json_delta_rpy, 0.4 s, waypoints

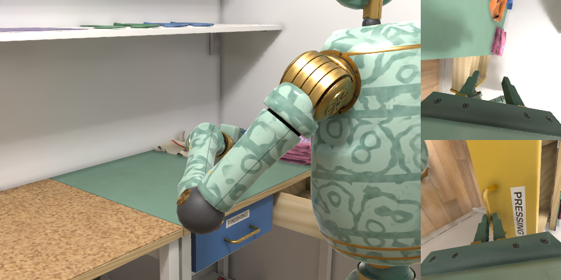R 113 -418 700, 74 0 -67, 67 1 74, 10. L 428 -38 944, 9 -94 -33, 0 -33 94, 51. Base. Camera -367 1055 1312, 63 -74 -24, -76 -64 0

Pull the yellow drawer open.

{"right": {"position": {"x": -19.7, "y": 1.7, "z": 0.0}, "rotation": {"roll": 0.1, "pitch": 0.6, "yaw": -0.3}, "grip": 0.00}, "left": {"position": {"x": -0.1, "y": 0.2, "z": -0.5}, "rotation": {"roll": 0.0, "pitch": -0.1, "yaw": 0.0}}, "base": {"forward": -0.4, "left": 0.0, "turn_left": 0.0}}
